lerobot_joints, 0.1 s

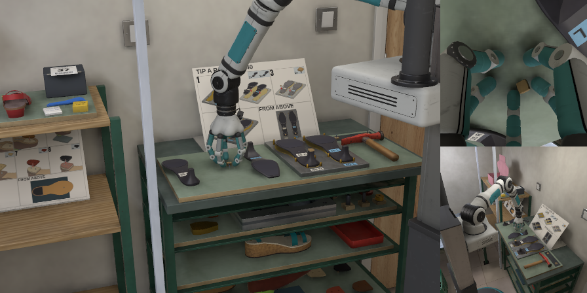R joints -25 67 80 0 33 -136, 602 249 31, 0 0 -100, -94 33 0, 46, tips 0 -31 146, 29 -10 147, 18 25 146, -18 25 147, -29 -10 147. Torso joints 882. Base. Camera -843 1060 665, 83 -45 -34, -49 -87 -3
{"j1.pos": -24.5, "j2.pos": 67.0, "j3.pos": 79.9, "j4.pos": 0.5, "j5.pos": 33.0, "j6.pos": -136.4, "grip.pos": 29, "thumb_x.pos": 0.0, "thumb_y.pos": -30.6, "thumb_z.pos": 146.4, "index_x.pos": 29.4, "index_y.pos": -9.6, "index_z.pos": 146.7, "middle_x.pos": 18.2, "middle_y.pos": 24.8, "middle_z.pos": 146.4, "ring_x.pos": -18.3, "ring_y.pos": 25.2, "ring_z.pos": 146.7, "little_x.pos": -29.3, "little_y.pos": -9.6, "little_z.pos": 146.9, "t1.pos": 882.1, "forward.pos": 0.0, "left.pos": 0.0, "turn_left.pos": 0.0}

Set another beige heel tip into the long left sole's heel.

{"j1.pos": -24.5, "j2.pos": 67.0, "j3.pos": 79.9, "j4.pos": 0.5, "j5.pos": 33.0, "j6.pos": -136.4, "grip.pos": 24, "thumb_x.pos": 0.0, "thumb_y.pos": -25.6, "thumb_z.pos": 146.4, "index_x.pos": 24.4, "index_y.pos": -7.6, "index_z.pos": 146.7, "middle_x.pos": 15.2, "middle_y.pos": 20.8, "middle_z.pos": 146.4, "ring_x.pos": -15.3, "ring_y.pos": 21.2, "ring_z.pos": 146.7, "little_x.pos": -23.3, "little_y.pos": -7.6, "little_z.pos": 146.9, "t1.pos": 882.1, "forward.pos": 0.0, "left.pos": 0.0, "turn_left.pos": 0.0}
